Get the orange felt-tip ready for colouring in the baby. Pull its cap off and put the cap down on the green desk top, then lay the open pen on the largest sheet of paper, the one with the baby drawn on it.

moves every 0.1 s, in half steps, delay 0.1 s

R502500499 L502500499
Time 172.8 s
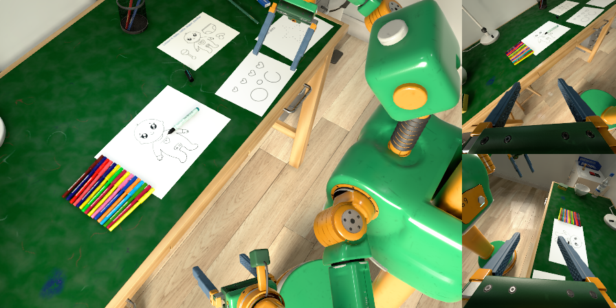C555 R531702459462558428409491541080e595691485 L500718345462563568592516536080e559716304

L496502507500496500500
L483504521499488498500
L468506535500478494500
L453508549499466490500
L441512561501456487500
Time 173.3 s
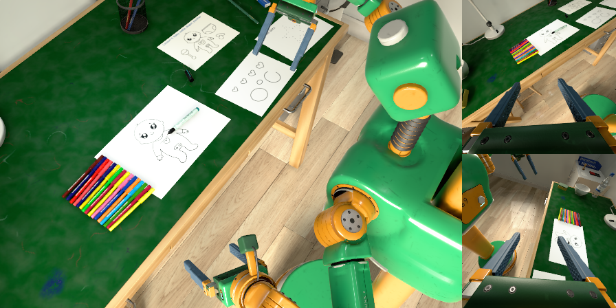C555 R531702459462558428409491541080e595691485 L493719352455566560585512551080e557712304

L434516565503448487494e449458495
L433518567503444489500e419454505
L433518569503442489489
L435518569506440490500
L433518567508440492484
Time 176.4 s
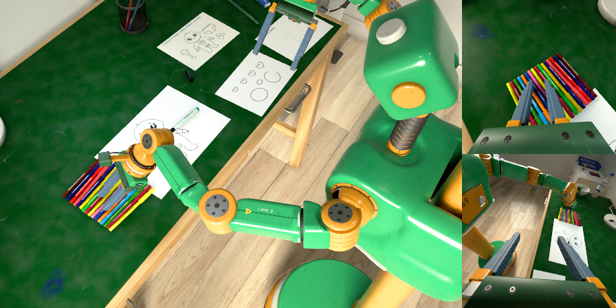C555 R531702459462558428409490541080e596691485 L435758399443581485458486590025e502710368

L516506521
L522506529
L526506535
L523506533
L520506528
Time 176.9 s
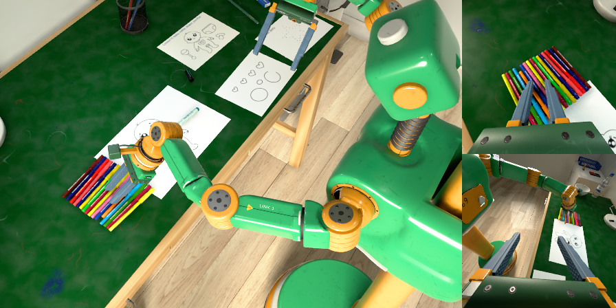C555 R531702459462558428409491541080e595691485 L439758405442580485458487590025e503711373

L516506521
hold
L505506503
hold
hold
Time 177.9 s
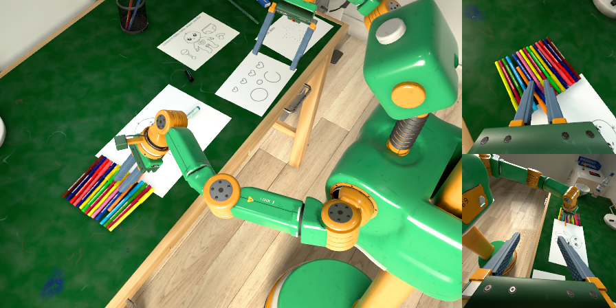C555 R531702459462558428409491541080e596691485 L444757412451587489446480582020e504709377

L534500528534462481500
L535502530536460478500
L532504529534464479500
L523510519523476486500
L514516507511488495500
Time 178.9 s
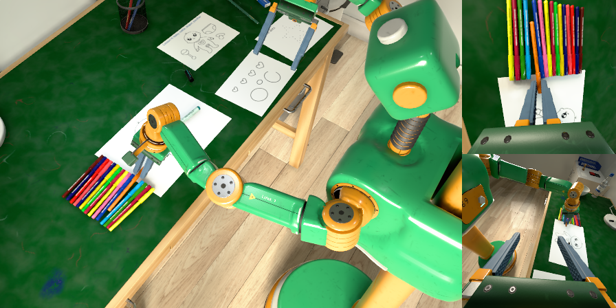C555 R531702459462558428409491541080e596691485 L453760420470595504418472550008e505709379

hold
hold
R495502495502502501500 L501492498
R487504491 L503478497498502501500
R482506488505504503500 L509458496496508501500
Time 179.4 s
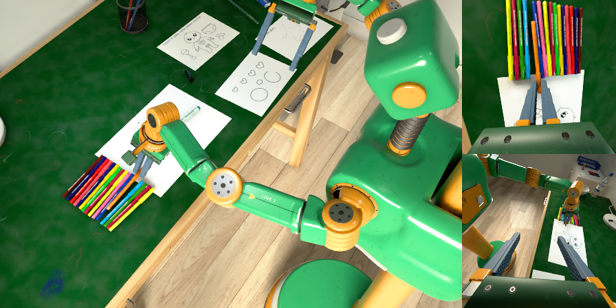C555 R529703458461558429410490541080e595691485 L453758420470595504418472550008e505708380

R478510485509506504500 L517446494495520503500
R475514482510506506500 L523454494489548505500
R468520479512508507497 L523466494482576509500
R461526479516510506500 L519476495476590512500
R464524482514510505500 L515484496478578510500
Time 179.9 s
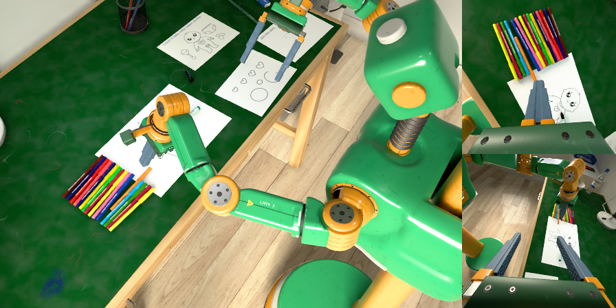C555 R521708454454564438413481546077e594691485 L457747420465593509458476587000e502706371

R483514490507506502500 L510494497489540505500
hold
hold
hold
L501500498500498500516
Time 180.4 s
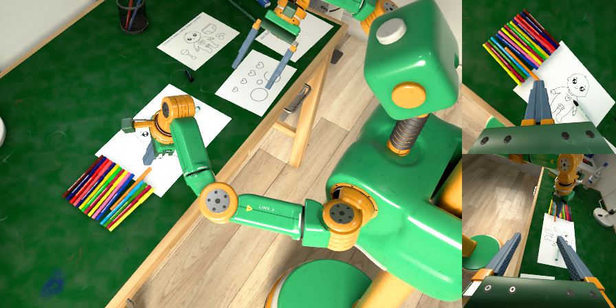C555 R518709453452565442414479547077e593691485 L458746420465593510474480594000e501705369

L499504498503488497500
L498506499508474492516
L496510499511458487500
L494516500512446484500
L494526500512442484500
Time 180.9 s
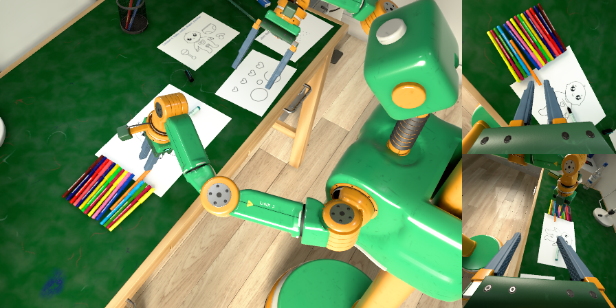C555 R518709453452565442414479547077e593691485 L457749420473596507440477577020e503705375

L494536500511446487500
L496542499506468492500
L498544499504490499500
L499536498
L501524498
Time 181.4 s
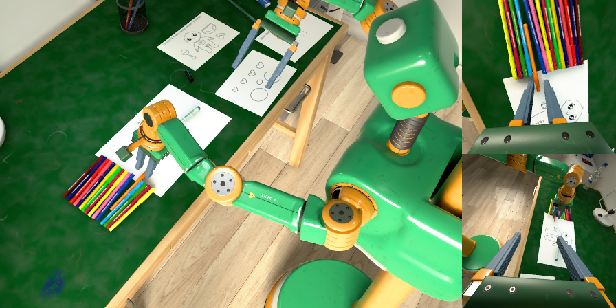C555 R518709453452565442414479547077e593691485 L455760420476597506425478562020e505708379

hold
hold
hold
L503508497500492494500
L505508497501486489500
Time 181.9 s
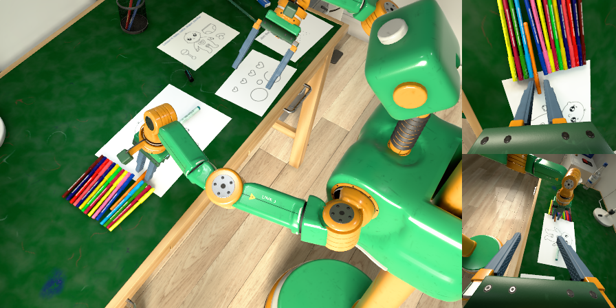C555 R518709453452565442414479547077e593691485 L456760420479598506422480559019e505707380

L505508497502488491500
L504508499503492495500
hold
L504508499500500500481
L504508499500500500500
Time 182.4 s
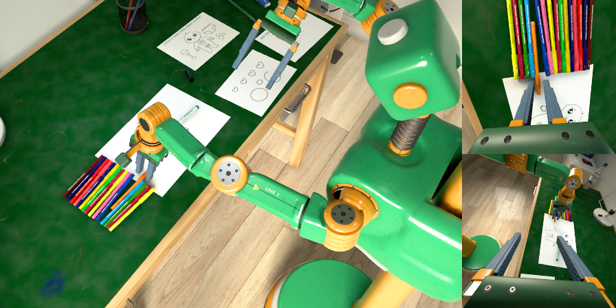C555 R519709453452565442414479547077e593691485 L456761420482598506419482555009e507705384

hold
hold
hold
hold
hold
R495502495502500499500 L502492499
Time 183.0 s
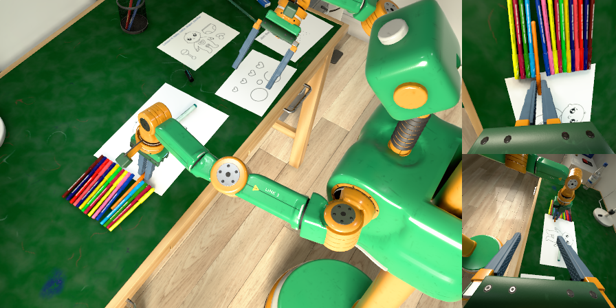C555 R519709453452565442414479547077e593691485 L456761420482598506419482555009e507705384

R488504493504502501500 L504476499500502500500
R485506491505504503500 L512456497499514502500
R486508487507504502500 L521444494495532505500
R481514484509504502500 L525452492490560509500
R476518486509506504495 L523468494487586512500
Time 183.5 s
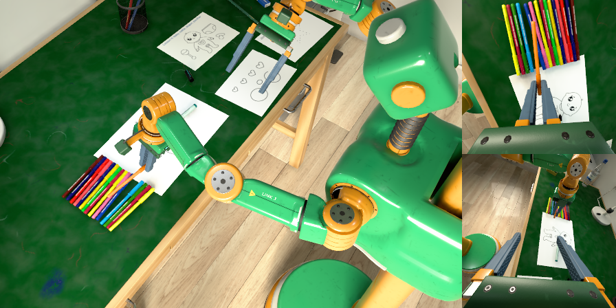C555 R514712450449568447416476549077e591691484 L459750420478597507436480575009e503704377

R469524485511508503500 L522478496483598515500
R469528483515508502489 L520484497480600518500
R468532481515508502500 L518488497478602520500
R466534482515510502493 L518490497479602522500
R467536484515510502500 L518490497477598523500
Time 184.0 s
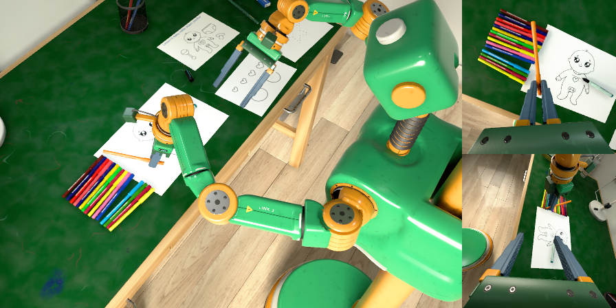C555 R504720446445573460420468551058e585690481 L463745419470594514527494596009e501705366

R469534485515508500493 L518492497475598523500
R472532487510506499500 L518494499475596523500
R474530486508506500493 L518494499474596525500
R476528488508504500500 L518494499473598530500
R479524489506504500493 L518496499473594530500
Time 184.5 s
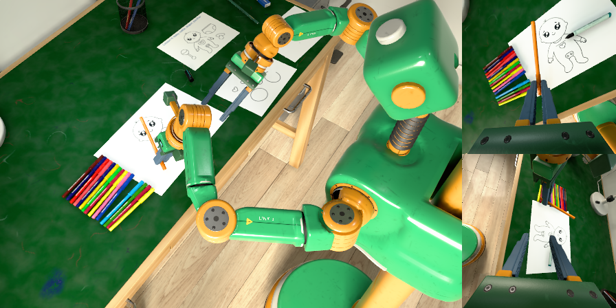C555 R496729442444577470423464552044e577690477 L467743419462590523590529534009e500704357

R483522490 L518498499474586527500
R485520489502502501497 L519498501476580527500
R488516493 L521500501478570526500
R490512492 L518502499483554521500
R492510494 L518504499488540516500
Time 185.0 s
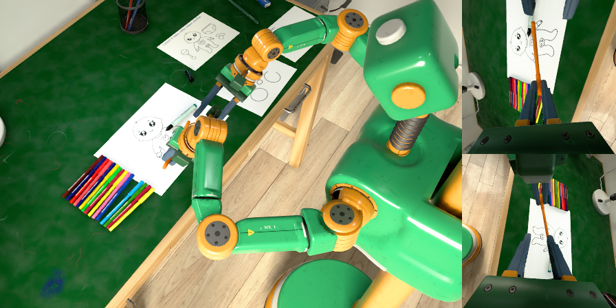C555 R491735440444578473423463552034e572691474 L472743419459585533575552460009e501704351

R495506497 L516504498490526511500
R498502499 L510502499495512505500
R502500499 L506500500498504501500
hold
hold
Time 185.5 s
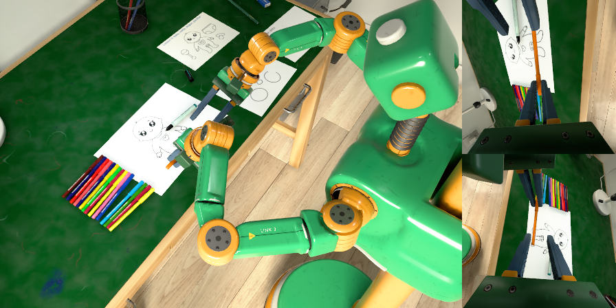C555 R490735439443578473424463552034e571692473 L474743419459585534570553452009e501704349

R502500499
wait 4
R501512496
R497526490499500502488
R495532487497498503500
R495534487
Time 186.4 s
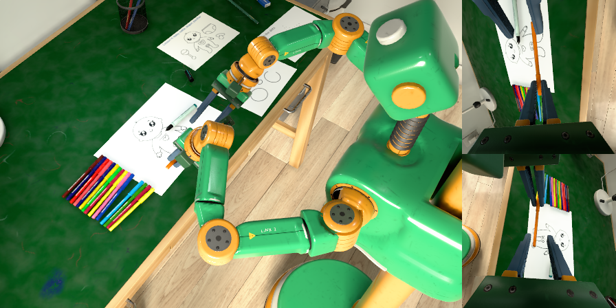C555 R489739438443577472424462553023e570694473 L474743419459585534570553452009e501704349

R496526491
R496516493 L504498499
R499508496
hold
hold
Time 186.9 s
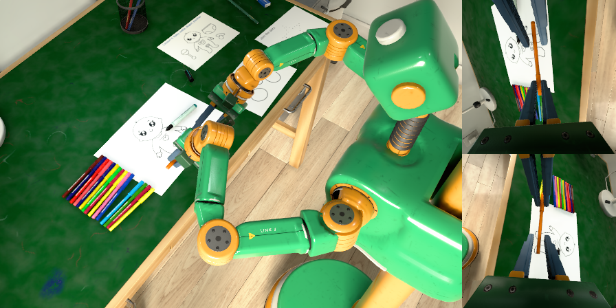C555 R487745436443577471423463552022e569697472 L474743419459585534570553452009e501704349

R502500501498500501478
hold
hold
hold
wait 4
R506498498
